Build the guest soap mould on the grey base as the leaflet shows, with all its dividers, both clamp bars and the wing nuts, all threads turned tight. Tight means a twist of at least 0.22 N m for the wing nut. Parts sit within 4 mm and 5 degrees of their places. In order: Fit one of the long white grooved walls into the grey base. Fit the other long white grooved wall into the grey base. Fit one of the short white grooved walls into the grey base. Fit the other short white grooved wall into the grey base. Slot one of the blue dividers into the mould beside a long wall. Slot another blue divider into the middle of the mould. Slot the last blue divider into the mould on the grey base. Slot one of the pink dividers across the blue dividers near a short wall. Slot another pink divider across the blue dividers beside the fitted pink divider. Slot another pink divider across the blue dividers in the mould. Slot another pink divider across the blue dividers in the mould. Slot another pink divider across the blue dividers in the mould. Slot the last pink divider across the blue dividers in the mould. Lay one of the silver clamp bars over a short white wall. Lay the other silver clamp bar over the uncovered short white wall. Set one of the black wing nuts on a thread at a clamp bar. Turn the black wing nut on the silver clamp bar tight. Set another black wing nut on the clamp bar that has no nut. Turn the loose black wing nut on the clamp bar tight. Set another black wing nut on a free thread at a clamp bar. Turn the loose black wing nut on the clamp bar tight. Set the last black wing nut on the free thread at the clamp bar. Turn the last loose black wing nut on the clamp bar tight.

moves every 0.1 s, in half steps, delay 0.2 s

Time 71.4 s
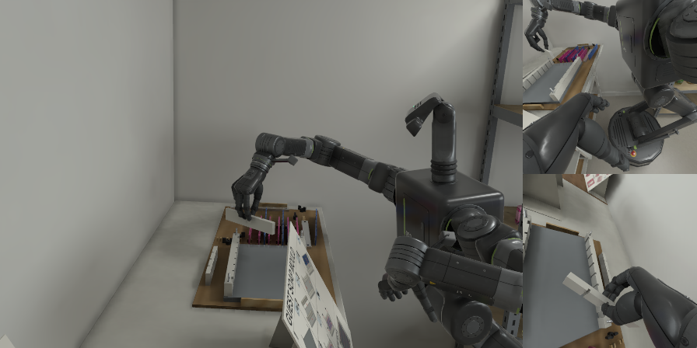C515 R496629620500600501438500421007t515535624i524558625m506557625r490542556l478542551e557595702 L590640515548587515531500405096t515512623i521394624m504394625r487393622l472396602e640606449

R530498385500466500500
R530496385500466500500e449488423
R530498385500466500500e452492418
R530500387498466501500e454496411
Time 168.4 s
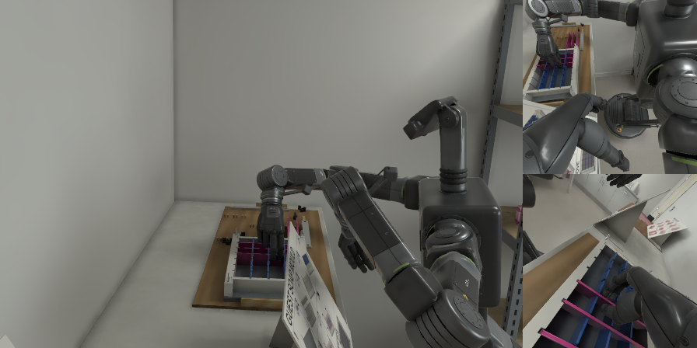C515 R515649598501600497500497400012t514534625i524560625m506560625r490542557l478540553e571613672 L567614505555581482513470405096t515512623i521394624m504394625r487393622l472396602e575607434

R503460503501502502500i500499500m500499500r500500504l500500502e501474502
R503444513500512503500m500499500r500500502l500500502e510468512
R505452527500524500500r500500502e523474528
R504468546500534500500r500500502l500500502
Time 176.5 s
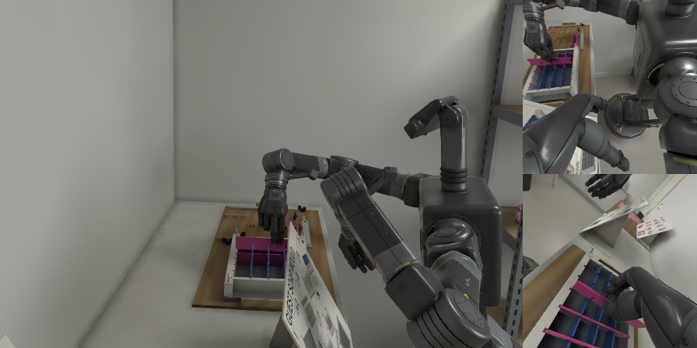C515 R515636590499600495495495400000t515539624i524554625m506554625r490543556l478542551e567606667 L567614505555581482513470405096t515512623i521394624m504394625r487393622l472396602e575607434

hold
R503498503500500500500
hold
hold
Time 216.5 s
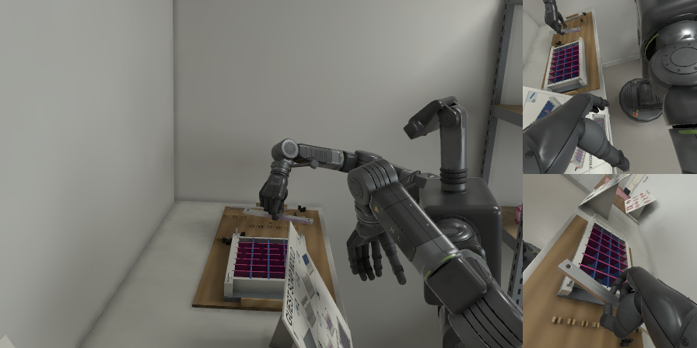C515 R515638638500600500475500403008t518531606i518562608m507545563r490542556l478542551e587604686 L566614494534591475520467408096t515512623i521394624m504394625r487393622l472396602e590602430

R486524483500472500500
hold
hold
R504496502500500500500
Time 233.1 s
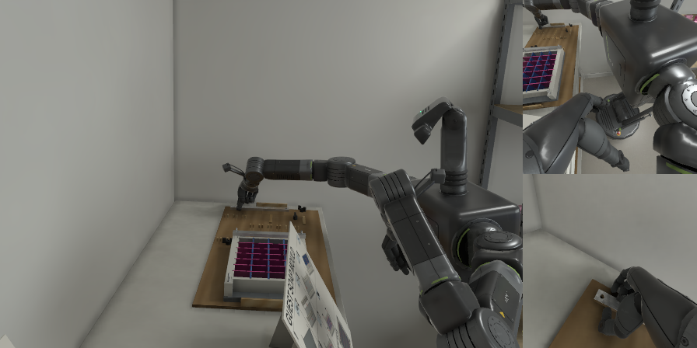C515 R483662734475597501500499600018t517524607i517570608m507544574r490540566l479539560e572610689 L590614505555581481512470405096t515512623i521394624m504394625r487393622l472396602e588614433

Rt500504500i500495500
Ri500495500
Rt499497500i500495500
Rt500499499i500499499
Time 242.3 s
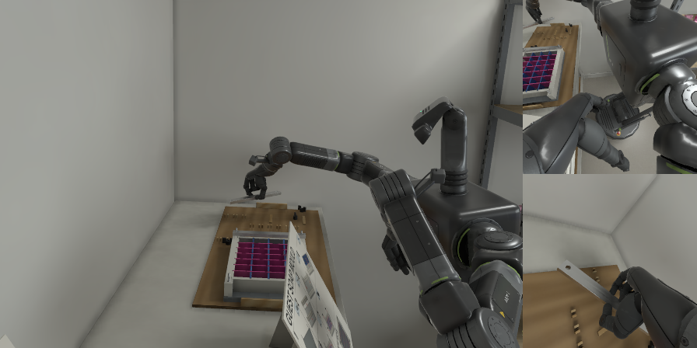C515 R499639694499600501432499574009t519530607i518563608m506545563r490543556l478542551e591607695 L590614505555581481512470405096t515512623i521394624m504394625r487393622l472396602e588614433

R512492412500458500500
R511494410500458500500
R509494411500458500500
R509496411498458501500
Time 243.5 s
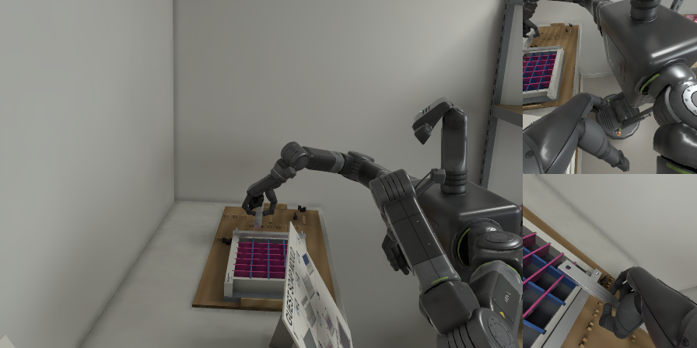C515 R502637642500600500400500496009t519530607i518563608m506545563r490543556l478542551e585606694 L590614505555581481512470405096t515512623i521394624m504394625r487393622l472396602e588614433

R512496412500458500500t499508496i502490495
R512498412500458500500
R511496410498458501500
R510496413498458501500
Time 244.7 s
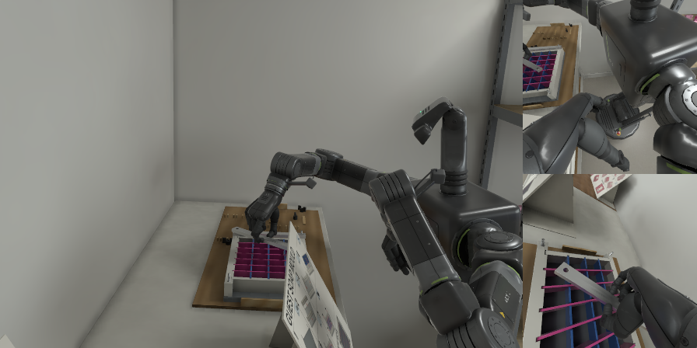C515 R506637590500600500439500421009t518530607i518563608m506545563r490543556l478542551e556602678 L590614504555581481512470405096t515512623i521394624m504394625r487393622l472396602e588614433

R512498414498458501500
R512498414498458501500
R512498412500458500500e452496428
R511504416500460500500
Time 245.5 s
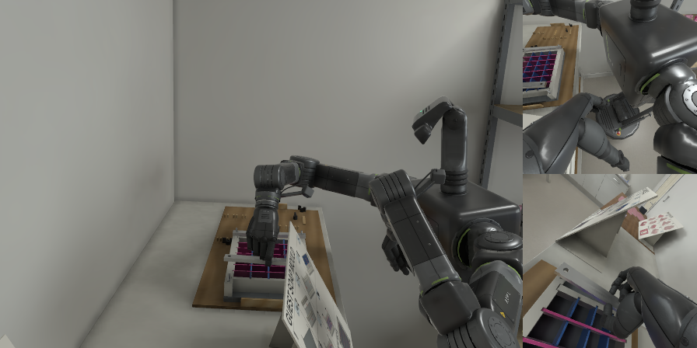C515 R509639557500600501491501400009t518530607i518563608m506545563r490543556l478542551e535603652 L590614504555581481512471405096t515512623i521394624m504394625r487393622l472396602e588614433

R502498501
hold
hold
hold
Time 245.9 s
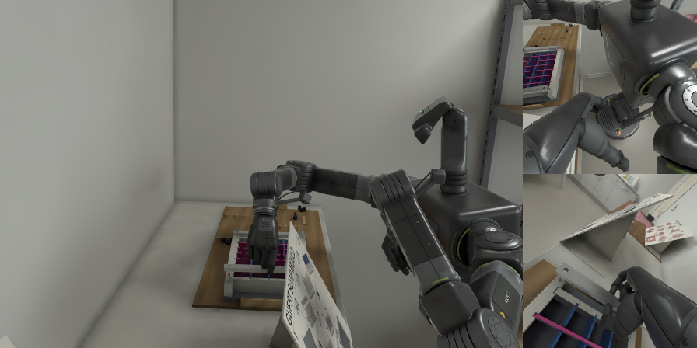C515 R509642553500600500498500400009t518530607i518563608m506545563r490543556l478542551e533605649 L590614504555581481512471405096t515512623i521394624m504394625r487393622l472396602e588614433

hold
R502498506
hold
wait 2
R502498501
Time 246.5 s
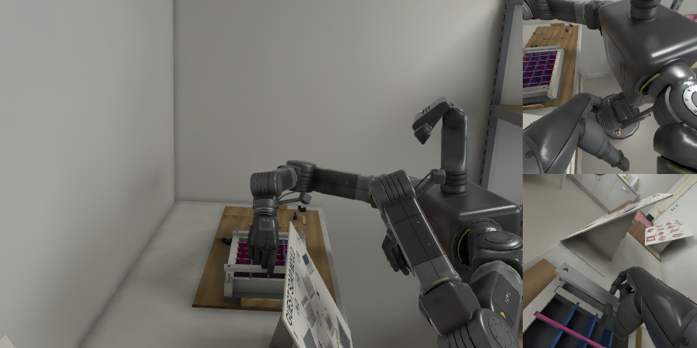C515 R509642554500600500498500400009t518530607i518563608m506545563r490543556l478542551e533605650 L590614504555581481512471405096t515512623i521394624m504394625r487393622l472396602e588614433

R502502501
R502506501
R502510501498502501500
R501510502
R501510502
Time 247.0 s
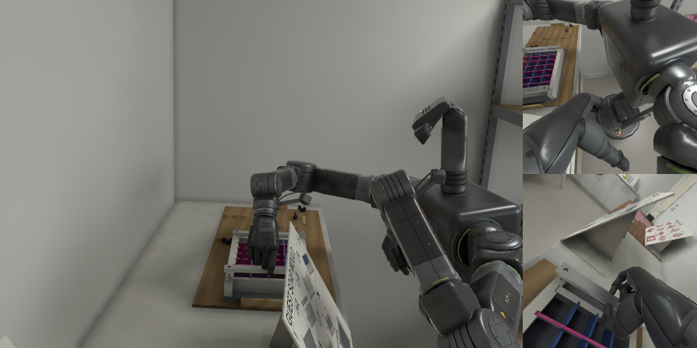C515 R509643554500600500498500400009t518530607i518563608m506545563r490543556l478542551e533605650 L590614504555581481512471405096t515512623i521394624m504394625r487393622l472396602e588614433

R502510501
hold
hold
hold
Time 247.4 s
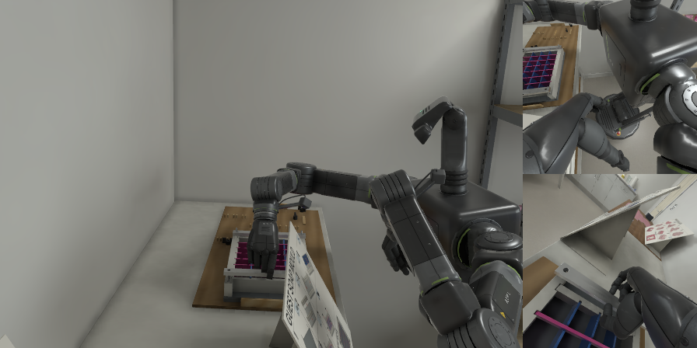C515 R509645554500600499497499400009t518530607i518563608m506545563r490543556l478542551e534607650 L590614504555581481512471405096t515512623i521394624m504394625r487393622l472396602e588614433

hold
R500504500
R500512500
R501516502
R502512501
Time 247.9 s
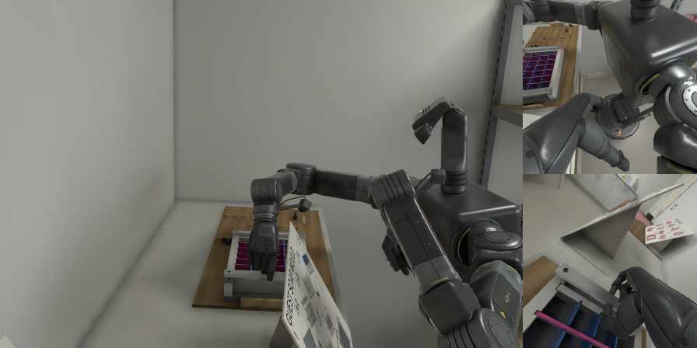C515 R509646554500600499497499400009t518530607i518563608m506545563r490543556l478542551e534607651 L590614504555581481512471405096t515512623i521394624m504394625r487393622l472396602e588614433

R502510501
R502508501
Rt501508496
hold
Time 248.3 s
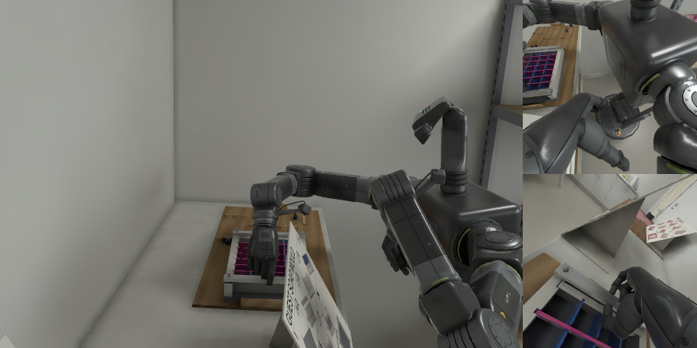C515 R509649554500600499497499400009t518530607i518563608m506545563r490543556l478542551e534609651 L590614504555581481512471405096t515512623i521394624m504394625r487393622l472396602e588614433

hold
Rt501504498i501494497
R502496501t499500500i500499500
Rt500499500i500501500
Rt500498500i500502500
Rt500497500i500502500
Rt500497500i500503500
Rt499495500i499506499m500499504r500498504l500498503
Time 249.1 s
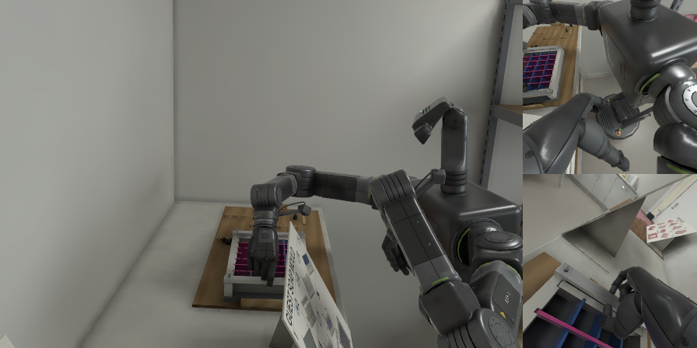C515 R509650554500600499497499400011t518529607i518564609m506545563r490543556l478542551e534609651 L590614504555581481512471405096t515512623i521394624m504394625r487393622l472396602e588614433

Rm500500506r500499503
Rm500500506r500498507l501498506
R502484499i499501500m500500506r500499504l501500504
R502460499m500499505r500500504l501500502
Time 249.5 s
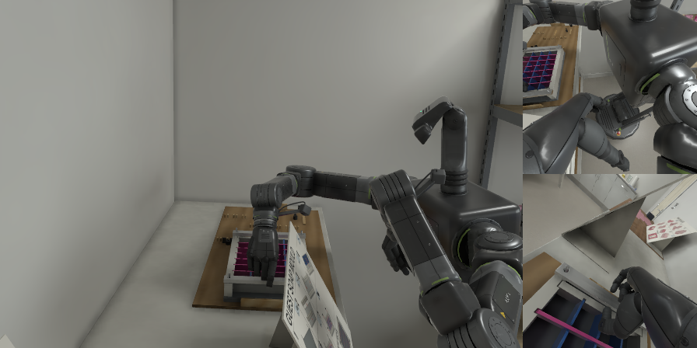C515 R509650554500600499497499400019t517524607i518570608m506545567r490542558l478540553e534609651 L590614504555581481512471405096t515512623i521394624m504394625r487393622l472396602e588614433

R501438502r500500502l500500502e499468498
R501430502m500499502r500500502e499462496
R502442501r500500502l500500502
Rr500500502
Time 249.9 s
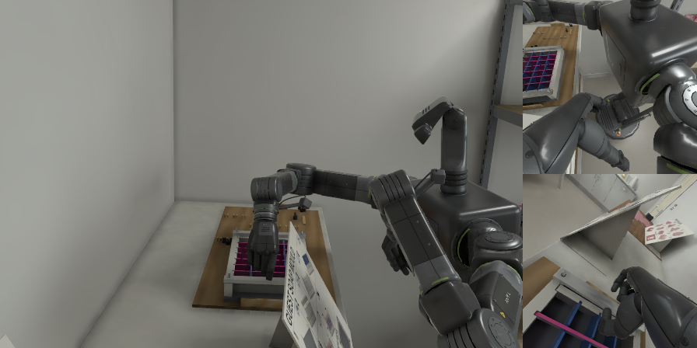C515 R509642554500600499497499400020t517523607i517571608m506544573r490541564l478540557e534604650 L590614504555581481512471405096t515512623i521394624m504394625r487393622l472396602e588614433

R502490501r500499501
Rr500499501l501499501
hold
hold
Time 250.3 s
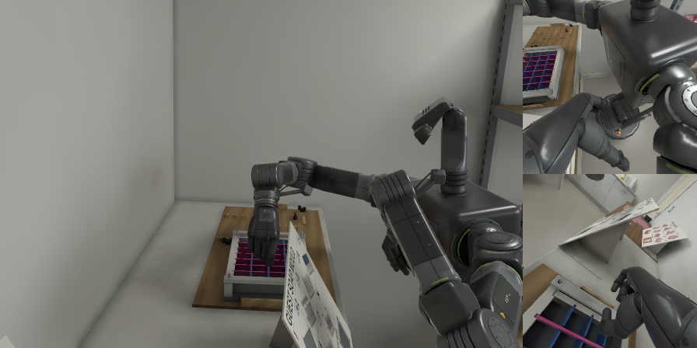C515 R509636554500600499497499400019t517523607i517571608m506543574r490540566l479539559e534602650 L590614504555581481512471405096t515512623i521394624m504394625r487393622l472396602e588614433

Rt500498504i499503506
Rt501490513i498514515
Rt502477517i498526516
Rt498470511i500529508
Rt498476503i501518501
Rt498488499i501507499
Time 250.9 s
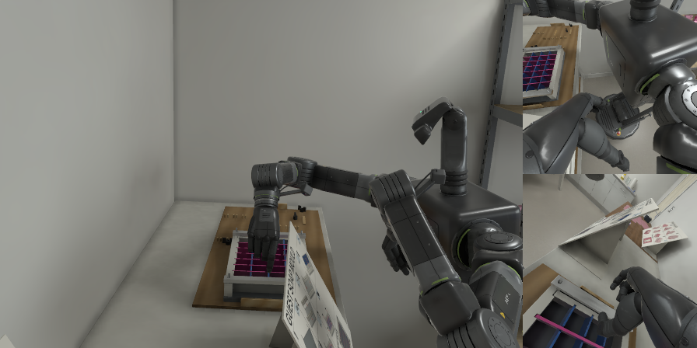C515 R509636554500600499497499400039t518512620i514587623m506543574r490540566l479539560e534602650 L590614504555581481512471405096t515512623i521394624m504394625r487393622l472396602e588614433

Rt499496499
hold
R500498506500502500500t500504501i500498501
R495498528500508500500t500509501i500493501
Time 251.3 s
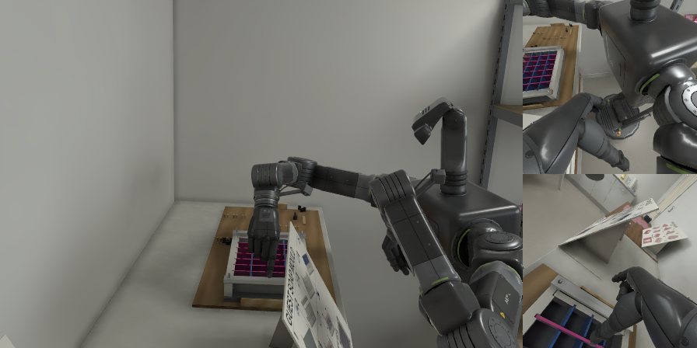C515 R509636554500600499497499400071t515488623i515604624m506543574r490540566l479539560e534602650 L590614504555581481512471405096t515512623i521394624m504394625r487393622l472396602e588614433

R488498555500518500500t500510501i500488501
R481498584500528500500t500512500i500487500
R478498601500534500500t500511500i500489500
R476498610500536500500t500511500i500489500e555498581
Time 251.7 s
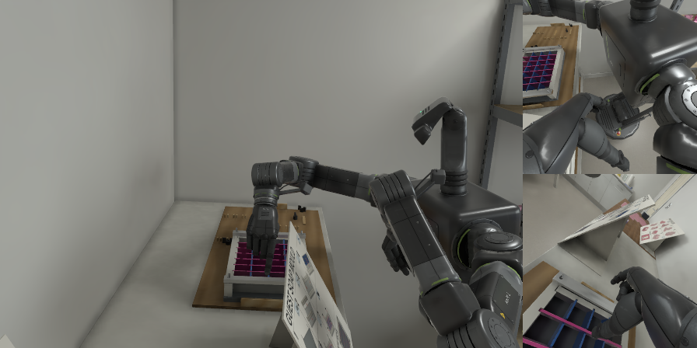C515 R507636560500600499489499401055t516498625i515593626m506543574r490540566l479539560e538603658 L590614504555581482512471405096t515512623i521394624m504394625r487393622l472396602e588614433

R476498610500536500500t500508500i500494500e560498577
R476498610500536500500t500510500i500491500m500500499r500500499l500500499e563498572
R476496610502536499500t499500500i500499500m500501500r500500499l500501500
R476498610502536499500t500503500i500497500m500500501r499500500
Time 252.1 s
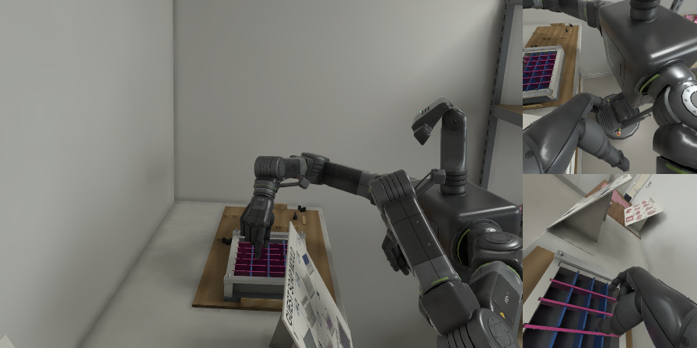C515 R504636579500600499468499405038t516510625i515582626m506543574r490540566l479539560e547603670 L590614504555581481512471405096t515512623i521394624m504394625r487393622l472396602e588614433

R474496611502536499500t500507499i500491499m501500500r500500499
R476498610500538500500t501523496i502476495m500500497r500500498l500500498
R475498608500536500500t500501500i500501500m499500500r500500501l500499500
R475500608500536500500i499510501m500500501r500500501
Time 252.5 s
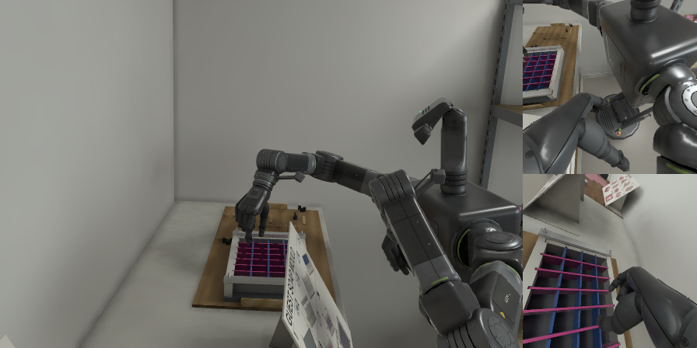C515 R499636601500600499446499416030t515515624i515576625m506544574r490540566l479540560e559604681 L590614504555581481512470405096t515512623i521394624m504394625r487393622l472396602e588614433

R475500608502536499500m500500502l500500501
R476504610502538499500
R475506608502536499500t500498500
R475512608502536499500
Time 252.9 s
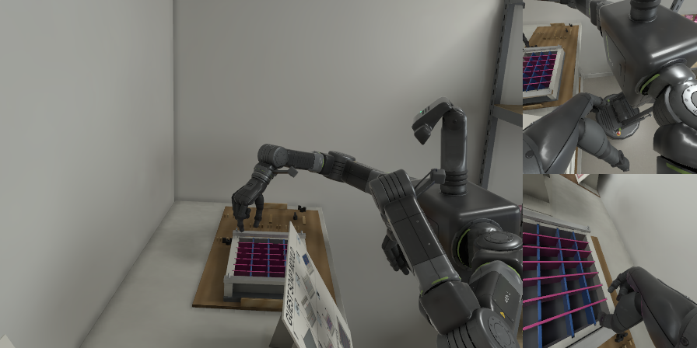C515 R494636623500600499427499432028t515518624i515576625m506544574r490540566l479539559e570605688 L590614505555581481512470405096t515512623i521394624m504394625r487393622l472396602e588614433

R477516606501536502500
R478526597501536502500
R480536586502534499500
R486544557502526499500
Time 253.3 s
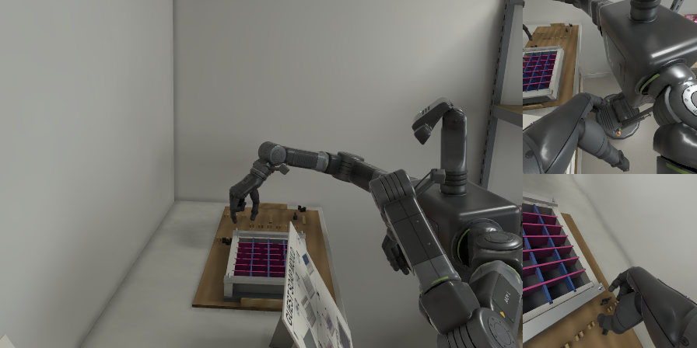C515 R490639644500600499412500452030t515516624i515578625m506544574r490540566l478539560e578607691 L590614505555581481512470405096t515512623i521394624m504394625r487393622l472396602e588614433

R494544531500518500500
R499528511
hold
R501498498502500501500
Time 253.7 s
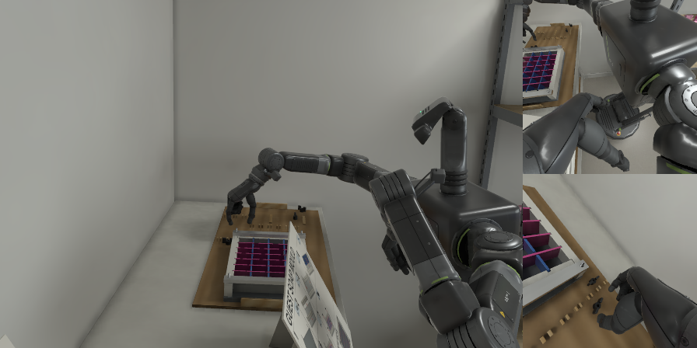C515 R487648658501600499404500471030t515516624i515578625m506544574r490540566l478539560e583608693 L590614505555581481512470405096t515512623i521394624m504394625r487393622l472396602e588614433

hold
hold
hold
hold
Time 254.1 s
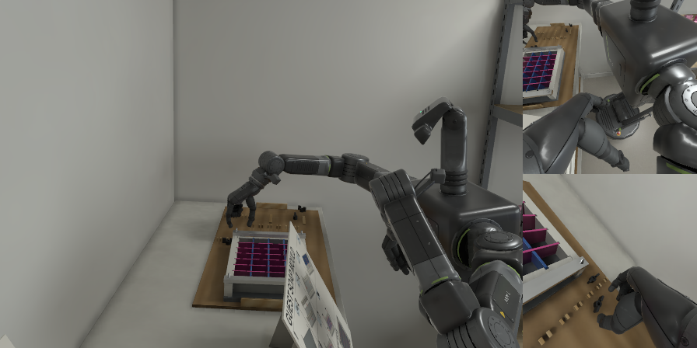C515 R487649658500600500404500471030t515516624i515578625m506544574r490540566l478539560e583608693 L590614505555581481512470405096t515512623i521394624m504394625r487393622l472396602e588614433

hold
R501496496
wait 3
R501510498
R499522498
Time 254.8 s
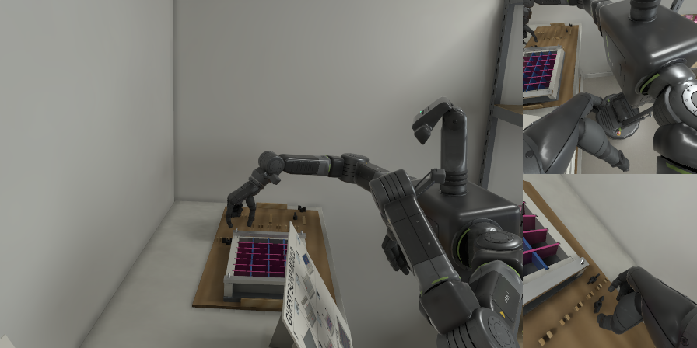C515 R487649658500600500404500471030t515516624i515578625m506544574r490540566l478539560e582608693 L590614505555581481512470405096t515512623i521394624m504394625r487393622l472396602e588614433

R501530498
R501526498
R502520499
R502512499t500503500i500498500
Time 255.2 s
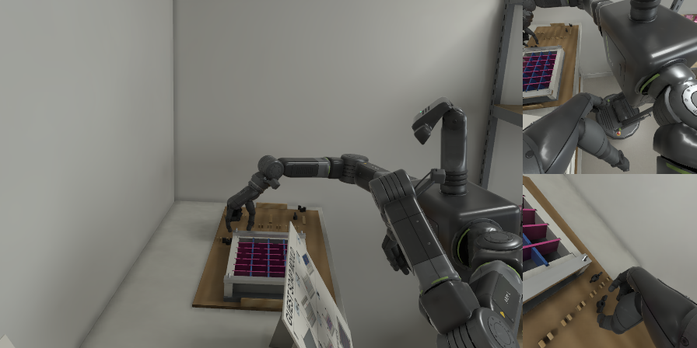C515 R487653658500600500404500471030t515516624i515578625m506544574r490540566l478539560e582608693 L590614505555581481512470405096t515512623i521394624m504394625r487393622l472396602e588614433

R502506499t500506500i500495500
hold
Rt500505500i500495500
Rt500504500i500496500
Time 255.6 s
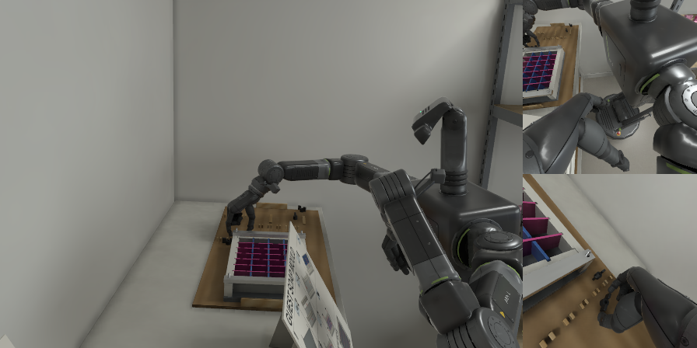C515 R487656658500600500404500471025t515519624i515574625m506544574r490540566l478539560e583608693 L590614505555581481512470405096t515512623i521394624m504394625r487393622l472396602e588614433

Rt500501500i500495500
Rt500503499i500496499
Rt501508498i501492498m500500497r500500498l501500498
Rt501513497i501489497r500500497
Ri501490498m500500497r500500497l501500497
R501486498i501489498m500500497r500500497
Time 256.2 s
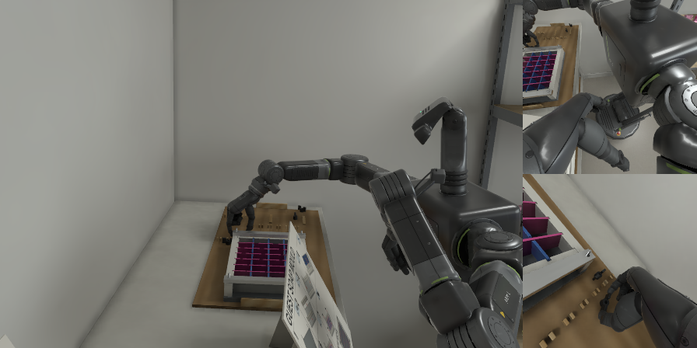C515 R487656658500600500404500471021t515522624i515571625m506544574r490540565l479539559e583608693 L590614505555581481512470405096t515512623i521394624m504394625r487393622l472396602e588614433

R501466498m500500497r500500497l501500498
R502440485498496501500m500500497r500500497l500500498
R502422460500492500500
R502420431500488500500m500500497r500501497l500500498e464484489
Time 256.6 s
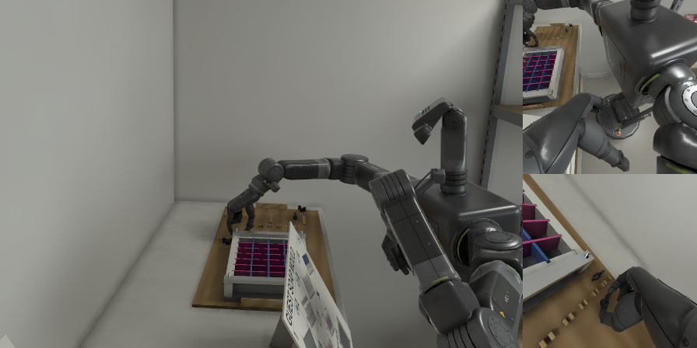C515 R487652658500600500404500471020t515523624i515571625m506544569r490540561l479539556e582608693 L590614505555581481512470405096t515512623i521394624m504394625r487393622l472396602e588614433

R501432404500484500500
R501450390500484500500m500500497r500501498l500501498
R501466382500484500500
R501474380500484500500t500511498m500501498r500501498l500501498
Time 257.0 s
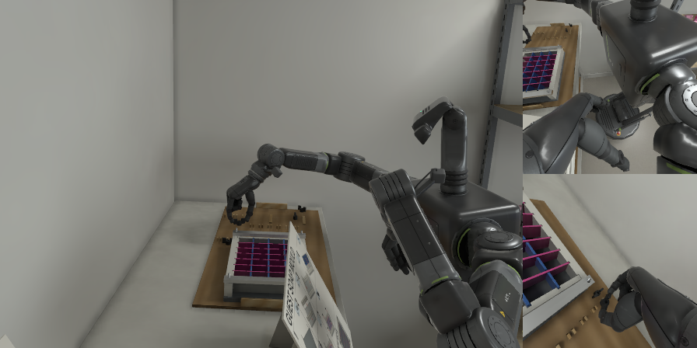C515 R487640646499600499407499464020t515523624i515571625m506544566r490541558l479539553e577606691 L590614505555581481512470405096t515512623i521394624m504394625r487393622l472396602e588614433

R501478380500484500500e433484458
R503482379500484500500e437482457
R503486379500484500500r499502499l500501499e438482453
R503492379500484500500
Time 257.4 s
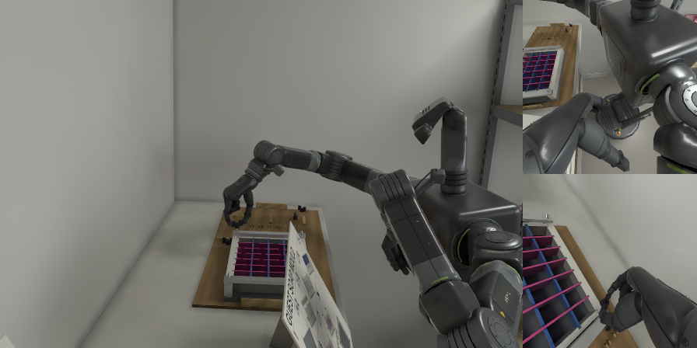C515 R486634623500600500411500454020t515523624i515571625m506545563r490541556l478541551e565604685 L590614505555581481512470405096t515512623i521394624m504394625r487393622l472396602e588614433

R501492380500484500500
R503494379498484501500
R502494377498484501500
R502496377498484501500e442488422
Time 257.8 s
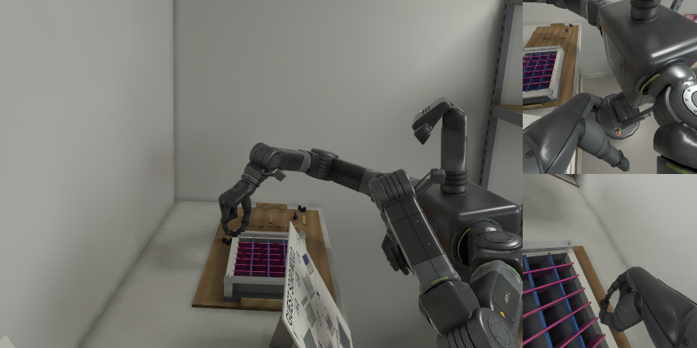C515 R485633599500600500417500445020t515523624i515571625m506545563r490543556l478542550e551601674 L590614504555581481512470405096t515512623i521394624m504394625r487393622l472396602e588614433

R503498381500486500500e447484419
R504498383501486502500
R503502387501484502500
R501510404498486501500
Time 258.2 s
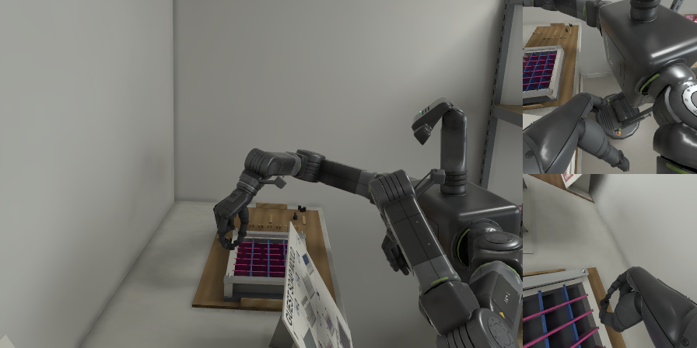C515 R484632575501600500423500436020t515523624i515571625m506545563r490543556l478542550e539599659 L590614504555581481512470405096t515512623i521394624m504394625r487393622l472396602e588614433

R502522431498490501500
R502522462
R503512487
hold
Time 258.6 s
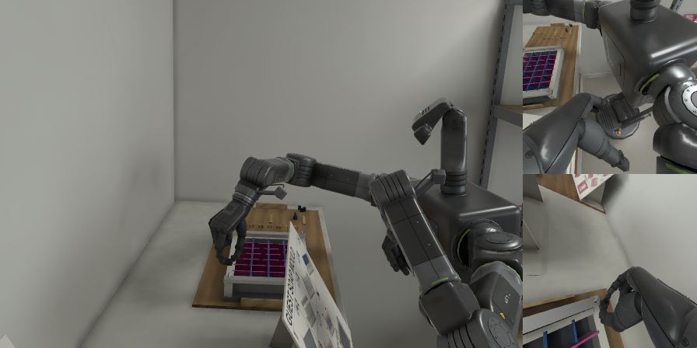C515 R484635556501600500429500429020t515523624i515571625m506545563r490543556l478542550e532599645 L590614504555581481512471405096t515512623i521394624m504394625r487393622l472396602e588614433

R502498501
R501498502500498500500
hold
hold
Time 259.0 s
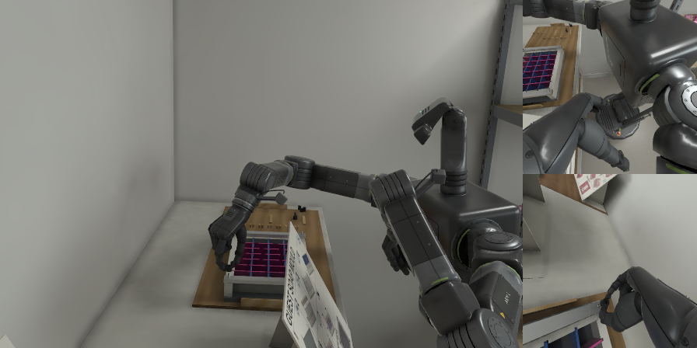C515 R484636554500600500430500429020t515523624i515571625m506545563r490543556l478542550e531600643 L590614504555581481512471405096t515512623i521394624m504394625r487393622l472396602e588614433

R502498501
R502502501501500502500
R502506501
R502510501501500502500
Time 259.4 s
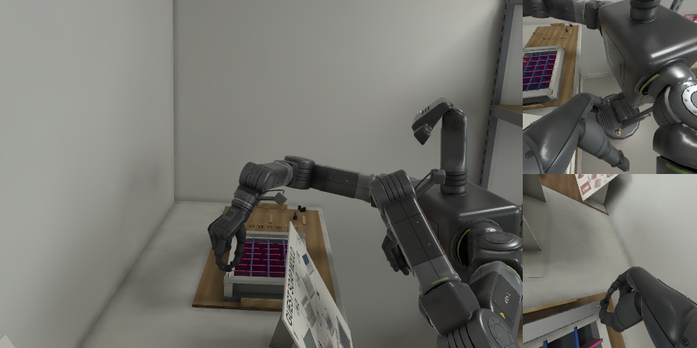C515 R484636554500600500430500428020t515523624i515571625m506545563r490543556l478542550e531600643 L590614504555581481512471405096t515512623i521394624m504394625r487393622l472396602e588614433

R501510502
R501510502
R501510502
R502496501
